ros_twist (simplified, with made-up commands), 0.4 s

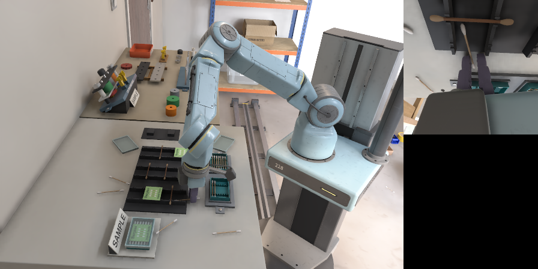R 568 -104 15, 3 -2 -100, -57 -82 0, 10. Camera 1060 328 639, -64 -54 -54, -67 74 5

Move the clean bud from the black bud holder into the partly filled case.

twist: {linear: {x: 0.000, y: 0.000, z: 0.000}, angular: {x: -0.01, y: -0.02, z: 0.00}}
gripper: {position: 0.000}
